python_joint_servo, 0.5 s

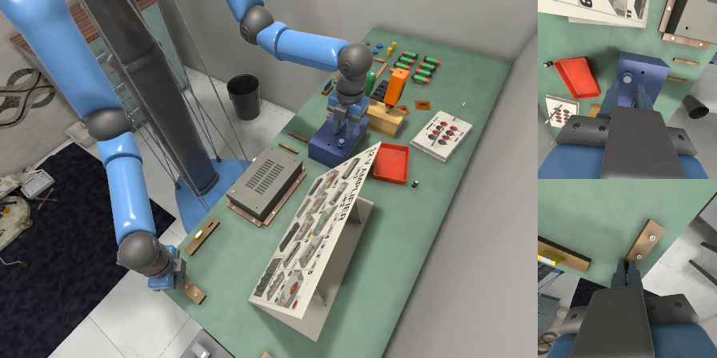R joints 32 9 75 0 -85 -72, 422 -432 36, -1 0 -100, 65 -76 -1, 8. L joints -8 24 76 0 -100 -82, 577 147 161, 1 0 -100, -100 0 -1, 30. Torso joints 816. Base. Camera 782 -399 780, -39 39 -83, 80 59 -9
right.servo_j([0.562, 0.158, 1.314, -0.002, -1.480, -1.264])
right.gripper.move(0.008)
left.servo_j([-0.138, 0.417, 1.334, -0.004, -1.744, -1.433])
left.gripper.move(0.030)
torso.move(0.816)
base.move(0.000, 0.000, 0.000)

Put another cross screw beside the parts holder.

right.servo_j([0.563, 0.161, 1.299, -0.002, -1.467, -1.265])
right.gripper.move(0.023)
